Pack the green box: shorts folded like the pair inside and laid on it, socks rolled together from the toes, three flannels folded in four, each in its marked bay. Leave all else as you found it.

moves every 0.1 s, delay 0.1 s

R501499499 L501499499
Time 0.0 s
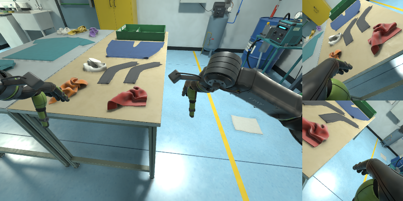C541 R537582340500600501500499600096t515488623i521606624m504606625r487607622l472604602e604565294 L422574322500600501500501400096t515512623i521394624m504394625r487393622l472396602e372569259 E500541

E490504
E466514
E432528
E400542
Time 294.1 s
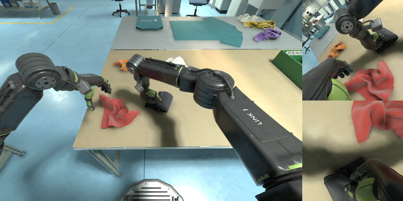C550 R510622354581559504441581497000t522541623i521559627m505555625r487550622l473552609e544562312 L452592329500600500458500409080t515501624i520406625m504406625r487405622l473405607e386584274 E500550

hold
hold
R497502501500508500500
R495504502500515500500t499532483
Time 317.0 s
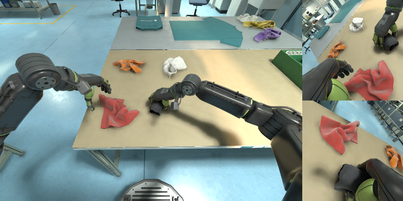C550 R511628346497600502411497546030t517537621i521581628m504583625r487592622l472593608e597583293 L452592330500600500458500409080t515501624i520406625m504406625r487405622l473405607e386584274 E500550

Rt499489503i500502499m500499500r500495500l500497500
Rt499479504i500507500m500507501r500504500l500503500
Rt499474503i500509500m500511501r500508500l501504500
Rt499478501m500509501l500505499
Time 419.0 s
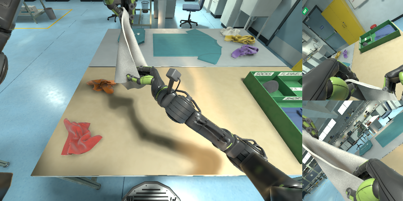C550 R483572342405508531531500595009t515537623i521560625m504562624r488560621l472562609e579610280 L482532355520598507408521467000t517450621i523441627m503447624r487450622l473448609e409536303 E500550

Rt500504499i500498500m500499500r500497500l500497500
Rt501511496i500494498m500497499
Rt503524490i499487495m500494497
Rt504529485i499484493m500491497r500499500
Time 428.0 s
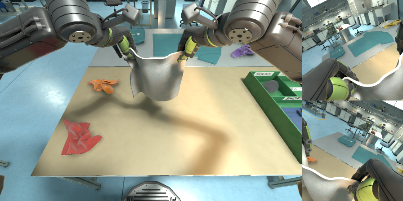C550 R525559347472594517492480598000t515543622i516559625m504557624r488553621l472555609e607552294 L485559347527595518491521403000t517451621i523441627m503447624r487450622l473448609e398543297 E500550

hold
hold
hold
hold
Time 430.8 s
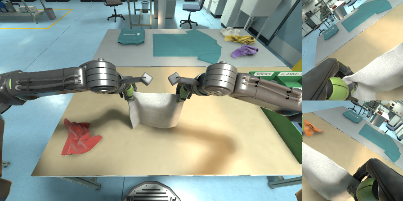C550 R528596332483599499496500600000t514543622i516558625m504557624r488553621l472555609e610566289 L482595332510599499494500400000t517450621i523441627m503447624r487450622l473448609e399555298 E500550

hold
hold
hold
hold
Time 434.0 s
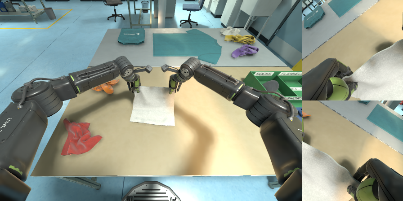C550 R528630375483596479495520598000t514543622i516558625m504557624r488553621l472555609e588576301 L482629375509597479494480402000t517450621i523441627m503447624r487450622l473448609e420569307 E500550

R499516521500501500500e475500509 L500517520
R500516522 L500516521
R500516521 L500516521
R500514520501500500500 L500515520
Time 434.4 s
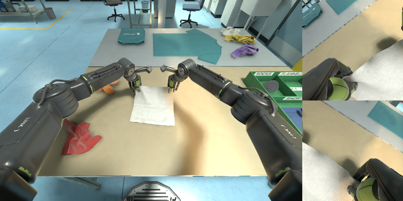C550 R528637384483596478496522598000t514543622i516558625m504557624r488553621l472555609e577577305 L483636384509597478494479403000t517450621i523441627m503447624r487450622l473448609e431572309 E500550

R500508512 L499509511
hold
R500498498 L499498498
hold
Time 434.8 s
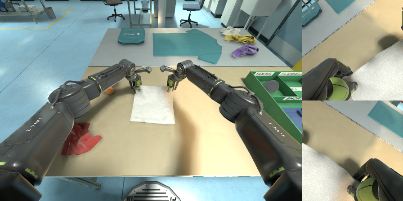C550 R528641389483596478495522598000t514543622i516558625m504557624r488553621l472555609e569577306 L483640389509597478494479402000t517450621i523441627m503447624r487450622l473448609e439574309 E500550

hold
hold
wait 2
R499498497 L500498497
hold
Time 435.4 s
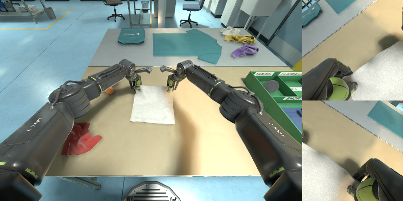C550 R528641390483596478496521598000t514543622i516558625m504557624r488553621l472555609e569578306 L483640390509597479494479402000t517450621i523441627m503447624r487450622l473448609e440574309 E500550

hold
hold
R501494490505500500500 L500494492505500500500
R501489482511500500500 L500490485511500500500
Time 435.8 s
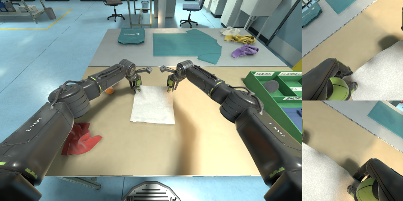C550 R528641389483596479496520598000t514543622i516558625m504557624r488553621l472555609e569578306 L483640389509597480494480402000t517450621i523441627m503447624r487450622l473448609e439574309 E500550

R501487477514500501500 L500488480514500499500e458497493
R499487476514500501500 L501489479514500499500
R499492477512500501500 L501492480512500499500
R499496480511500501500 L501496482511500499500
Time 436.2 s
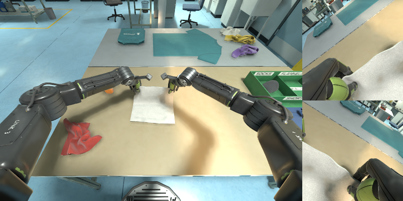C550 R528636382483598497496502600000t514543622i516558625m504557624r488553621l472555609e587580300 L483636383509600497494498400000t517450621i523441627m503447624r487450622l473448609e422572306 E500550

R499498481510499501500 L500499483511500499500
R499498481510499501500e516507486 L499499483510500499500
R500498480510500500500e515507485 L499498483510500499500
R500498479511500500500 L500499482511500499500
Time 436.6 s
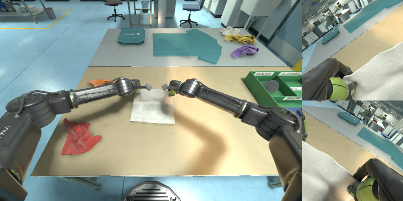C550 R528635374482597515495484599000t515543622i516558625m504557624r488553621l472555609e596584293 L483635376511598515495516401000t517450621i523441627m503447624r487450622l473448609e414576302 E500550

R500501479511501501500 L500502482511501499500
R500505479510501501500 L499504482510502499500
R500507480510501500500 L499506482510502500500
R499507480510501500500 L499507481510501500500
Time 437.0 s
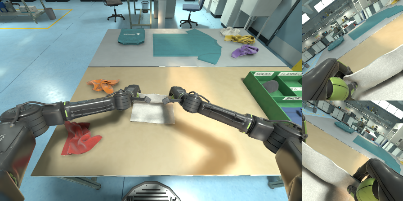C550 R528636366481593530497469595000t515543622i516559625m504557624r488553621l472555609e601590285 L482636370513594531493532405000t517450621i523441627m503447624r487450622l473448609e408581297 E500550

R499507479510502500500 L500507481510502499500e493514488
R499507479510502500500 L499507481510502499500e493512488
R500510480510501500500 L499510481510501499500
R500514481511501500500e500516480 L500513482510501499500
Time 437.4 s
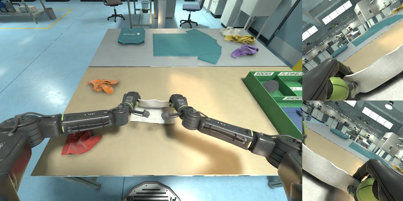C550 R528639358482588544499455589000t515543622i516559625m504557624r488553621l472555609e603598277 L482639362514589544492545411000t517450621i523441627m503447624r487450622l473448609e404587291 E500550

R500517480511501500500e498517480 L500515482510502499500
R499517481510501501500 L500515483510501499500
R499510488506501501500 L500509489507501499500
R500503495 L500502495
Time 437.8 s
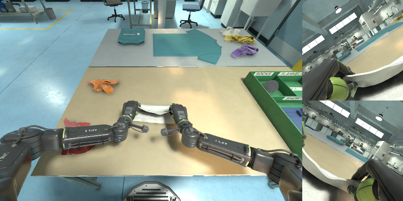C550 R528646352482581556500443582000t515543622i516559625m504557624r488553621l472555609e602605268 L482645357516582555491556418000t517450621i523441627m503447624r487450622l473448609e403595285 E500550

R500499500501500500500
L500500500
R500499499
hold
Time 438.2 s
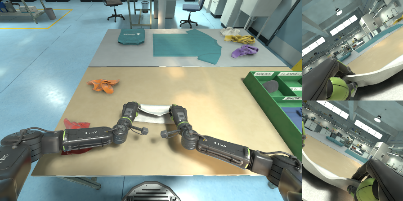C550 R528647351482580558501442581000t515543622i516559625m504557624r488553621l472555609e602606267 L482646356517581557491559419000t517450621i523441627m503447624r487451622l473448609e403597283 E500550

hold
hold
R500503499502500499500 L499502498502500500500
R500507498504500499500 L499506497504500500500
R500508497505500500500 L499508496505500500500
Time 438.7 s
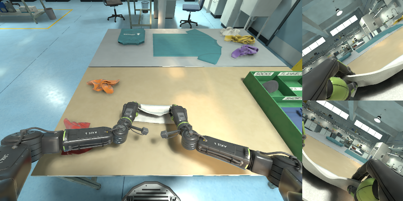C550 R528647351483579559500441580000t515543622i516559625m504557624r488553621l472555609e602606266 L482646356517580557491559420000t517450621i523441627m503447624r487451622l473448609e403597283 E500550

R501507497505500501500 L500507497505500499500
R501504498 L500504498
hold
L500499499
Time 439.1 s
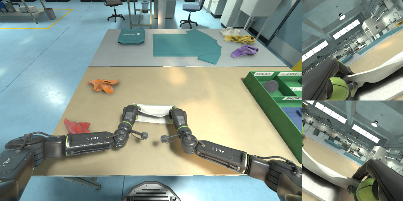C550 R528650350482576563501436577000t515543622i516559625m504557624r488553621l472555609e601609264 L482649355518576562491564424000t517450621i523441627m503447624r487451622l473448609e405600281 E500550

hold
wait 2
Rt505527486i504480492m500492497 Lt502478487i497522490r500499500
Rt503514494i504487496m500495499r500502500l500502500 Lt500491495i497514494m501503498r500496500l499497500
Rt500498500i502495499m500499500r500504500l500505500 Lt498507502i496505498m501498500r500493500l500494500
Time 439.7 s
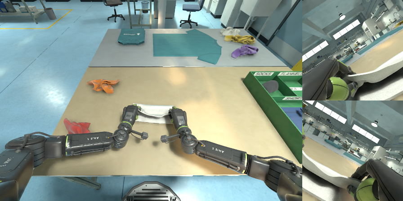C550 R528650350482576563501436577000t517544622i521559626m504558625r488553621l472555609e601609264 L482649355518576562492564424000t518451621i527442626m503447625r487450622l473448609e404600281 E500550

Rt498493502i499499500m500500501r500505500 Lt497513503i494501499m500496500r500493500
Rt497493502i500499500 Lt498515504i497502499m500495501l500495500
Rt498494502 Lt497515503m500495501l500497500
Rt499494501i500503500m500503500r500504500l500504500 Lt499509501i499498499m500495500r500496500l500495500
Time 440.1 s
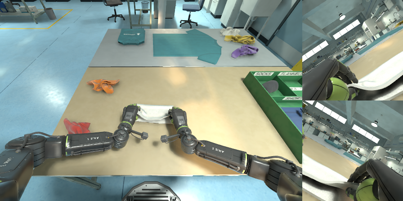C550 R528650350482576563501436577006t515536624i521558626m504558626r488558621l472560609e601609264 L482649355518576562492564424006t515463624i521442625m504443625r487443622l473441609e404600281 E500550

Rt500497500 Lt500503500i500497500m500497500l500496500
hold
Lt500498500
Lt500499500
hold
Rt500497500i500503500m500504500r500503500l500503500 Lt500503500i500496500m500497500r500496500l500496500
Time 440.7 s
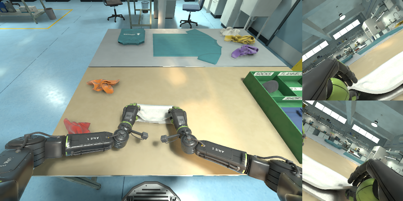C550 R528650350482576563501436577013t515533625i521561626m504561626r488562621l472563610e601609264 L482649355518576562492564424013t515468625i521440625m504439625r487439622l472437609e404600281 E500550

hold
hold
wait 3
Rt501497500i500504500m500503500r500503500l501504500 Lt500503500i500497500m500496500r500497500l500497500
hold
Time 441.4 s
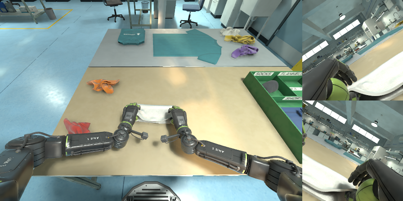C550 R528650350482576563501436577019t514530625i521564626m504565626r488565621l472566610e601609264 L482649355518576562492564424019t515470625i521436625m504436625r487435622l472433609e404600281 E500550

Rt500497500
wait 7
R500499500 L500499500
hold
hold
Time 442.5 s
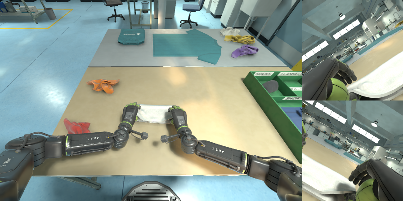C550 R528650350482576563501436577026t515526625i521568626m504567626r488567622l473570610e601609264 L482650355518576562492564424026t514473625i521433625m504432625r487432622l472430609e405600281 E500550

hold
R501497494t500499500r500501500 L498497494t501501500i500499500r500499500l500499500
R503496489i500501500m500501500r500502500l500501500 L496495489t501502500i500498500m500499500l500498500
R505495486 L495495486
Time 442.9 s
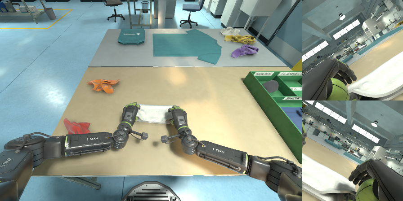C550 R528650349482576563501436577026t515526625i521568626m504567626r488568622l473570610e601608263 L482649354518576562492564424026t515474625i521432625m504432625r487432622l472430609e404600281 E500550

R504495486t500498500i500502500m500502500r500502500l500502500 L495495486t500502500m500498500r500498500
R504495487 L496495487i500499500l500499500
R504495488t500498500i500502500m500502500l500502500 L496495488t500502500i500499500l500499500e494497497
R504495488i500501500r500501500 L496495487i500499500m500499500l500499500e494496497
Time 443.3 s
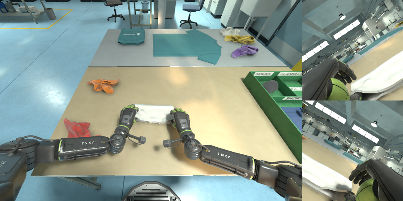C550 R530648344482575563501436577030t515524625i521570626m504569626r488570622l473572610e604607260 L480647349518576562492564424030t515476625i521431625m504430625r487430622l472428609e401600278 E500550

R506495487499500499500t500497500i500503500m500503500r500503500l500503500 L494494487t500503500i500497500m500497500r500497500l500497500e492496496
R512489488497497498500 L491489486498501501500
R518483490494494497500t500496500i500504500m500504500r500504500l500504500e526472500 L487484486496501501500t500504500i500496500m500496500r500496500l500496500
R521479492492493497500 L485481486495502501500
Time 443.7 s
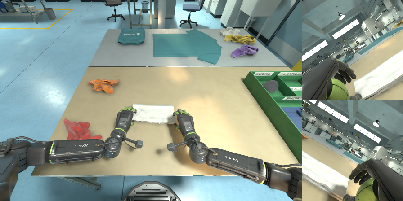C550 R533646339482577561498438578035t515522625i521572626m504572626r488573622l473575610e609604257 L477645344518577561491563423035t515478625i521428625m504428625r487427622l472426609e396597276 E500550

R521480492491493497500t500496500i500504500m500504500r500504500l500504500 L485481486494502501500t500505500i500496500m500496500r500496500l500496500
R521480491491493497500 L485481486494502501500
R521480491492493496500t500496500i500504500m500504500r500504500l500504500 L484481486494502501500t500505500i500496500m500496500r500496500l500495500
R521480491492493496500t501496500 L484481486494502502500t500503500i500497500
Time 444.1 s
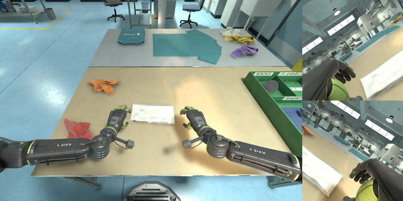C550 R542638335481585549487448585043t514518625i521576626m504576626r488577622l473579610e621589257 L471637338518582554488556418044t515483625i521424625m504424625r487423622l472421609e388589273 E500550

R519481492492493497500 L485482487495502502500
R512487495 L491489492497501501500
R504495498498499500500 L497496497
hold
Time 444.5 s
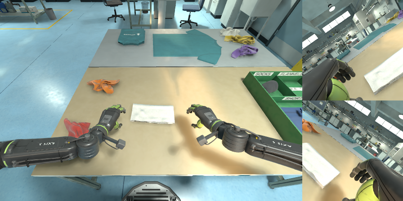C550 R550631332481590539477457588050t515514625i521579626m504579626r488579622l473582610e628576254 L465631333517586548485550415049t515486625i521421625m504421625r487421622l472418609e381582269 E500550

hold
R500499499
hold
R495499502500496498500r500501500 L497495500499500500500
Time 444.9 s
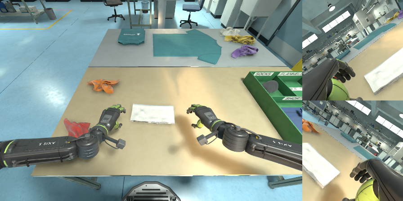C550 R550631332480590538478458588050t515514625i521579626m504579626r488579622l473582610e628576254 L465631333517586547485550415049t515486625i521421625m504421625r487421622l472418609e381582269 E500550

R487500508498490496500 L492489504498501501500
R480501513497485496500i500501500m500501500l500501500 L489485508498501502500
R478501514496484496500 L488484509497501502500
R478500514497484495500t500499500r500501500 L488484508497501502500
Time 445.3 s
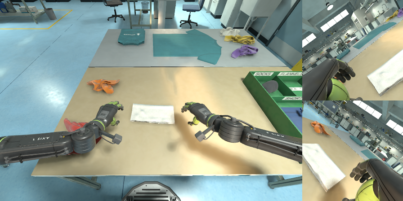C550 R544632336480593532462462584050t515514625i521579626m504580626r488580622l473582610e626576259 L462627335516588545483547414050t515486625i521421625m504421625r487421622l472418609e379578269 E500550

R479499513497484495500 L489484507497501502500e493481500
R479499512497484495500i500501500l500501500 L489484507497501502500
R479499513497484495500e484477538 L489483508497501502500
R478500513496484495500t500499500m500501500e481472540 L488483508497501502500
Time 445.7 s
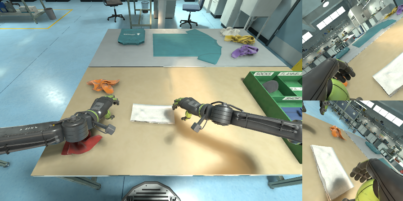C550 R535632342480595522440470574052t515513625i521580626m504580626r488581622l473583610e621572272 L457620338514590540480542412050t515486625i521421625m504421625r487421622l472418609e376570268 E500550

R478500514496484495500 L488484508498501502500
R479500511497485496500i500501500r500501500 L489485507498501502500
R483499509498488497500 L491487506498500502500
R484501504497489498500 L493489505498500501500
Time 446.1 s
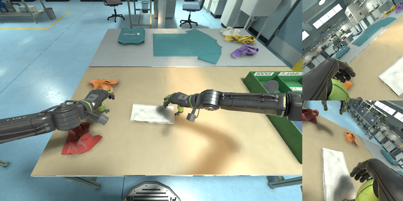C550 R526633346483597514424478561053t515513625i521581626m504581626r488581622l473583610e612559289 L453615341512592537477539411050t515486625i521421625m504421625r487421622l472418609e374564266 E500550

R488499509499491497500t500499500m500501500l500501500e457453532 L494490504498501501500
R492498514500494495500e478489516 L494491503
R492499509499493496500e501528500 L495492503499500501500
R492501501497491498500e504535497 L496491503499500502500
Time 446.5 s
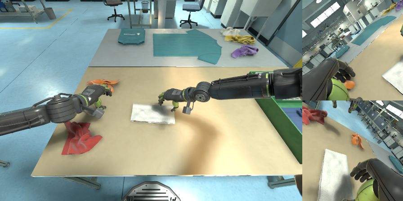C550 R521633351487599509415484550054t515512625i521581626m504582626r488582622l472584610e600546300 L450611344511593534476536410050t515486625i521421625m504421625r487421622l472418609e374561265 E500550

R491501503498491499500e494525503 L497492503
R484507507498488497500e482525509 L498494501499500501500
R479516509498484495500e471528514 L499498500499500500500
R477518510499483494500
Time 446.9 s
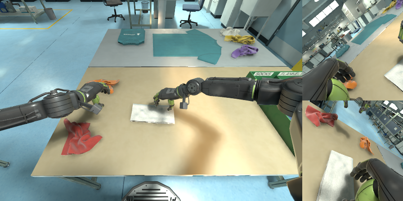C550 R515636354490599504407489536054t515512625i521581626m504582626r488582622l472585610e597559301 L448608345509594533475534409050t515486625i521421625m504421625r487421622l472418609e373559265 E500550

R478518510499483494500 L500500499
R479517510499484494500
R481517509499485495500
R489517505500491497500
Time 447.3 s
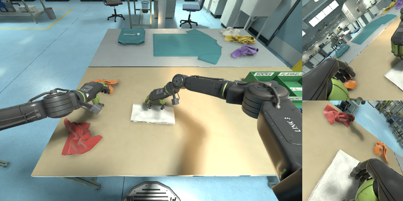C550 R507644358498600500401498515055t515512625i521581626m504582626r488582622l472585610e581569306 L448609345509594533476534409050t515486625i521421625m504421625r487421622l472418609e373559265 E500550

R497517500
R502516499
R502514499
R501508499
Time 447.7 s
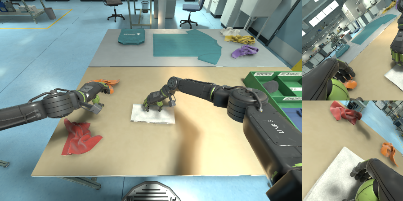C550 R504651359500600499400500507055t515512625i521581626m504582626r488582622l472585610e573575307 L448609345509594533476534409050t515486625i521421625m504421625r487421622l472418609e373559265 E500550

hold
Rm500500499
hold
Ri500501500
Rm501501500
hold
L502499499
hold
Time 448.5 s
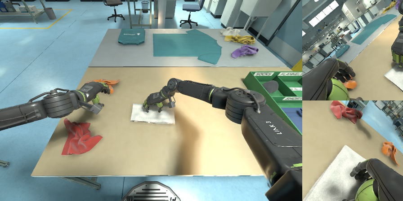C550 R504654360500600500400500507055t515512625i521582626m504582625r488582622l472585610e572577307 L448609345509594533476534409050t515486625i521421625m504421625r487421622l472418609e373559265 E500550

Rt499500499
hold
Rm500500501
R501501499i500501499
R501503499
Rm499500500
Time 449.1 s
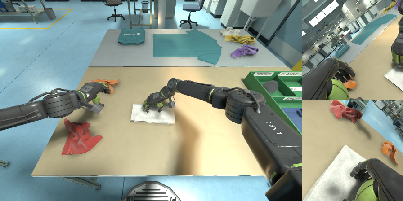C550 R504654360500600500400500507055t515512624i521582626m504582625r488582622l472585610e572577307 L448609345509594533475534409050t515486625i521421625m504421625r487421622l472418609e373559265 E500550

R501502499t500501501m499500500
hold
Ri500500501
Rt500502500i500499501m500499500r500499500
Rt500507500i500496501m500498500r500494500l500494500
Rt501520497i500490499m500495499
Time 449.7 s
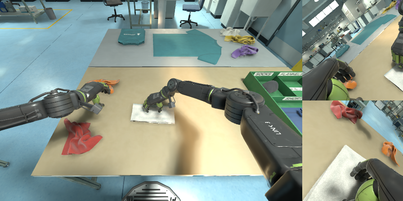C550 R504654360500600500400500507055t515512625i521581625m504581625r488582622l472585610e571577307 L448609345509594533475534409050t515486625i521421625m504421625r487421622l472418609e373559266 E500550

Rt502531493i500484497m500491498l500495499
Rt502525494i500486498m500491499r500495500l500495500
Rt501511498i500491499m500492500r500493500l500493500
Rt500498502r500492500l500492500
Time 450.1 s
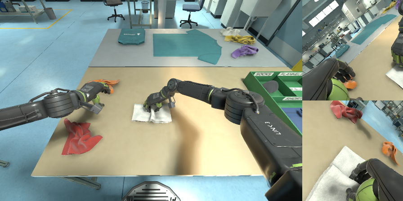C550 R504654360500600500400500507017t516538620i521568624m504573623r488575622l472577609e571577307 L448609345509594533476534409050t515486625i521421625m504421625r487421622l472418609e374559265 E500550

Rt499494502i500499500r500495500l500495500
R502501498t499490503i500503501m500501501r500501500l500501500
Rt499485503i500507501m500504501r500505500l500505500
Rt499486502i500507501m500505501r500506500l500506500
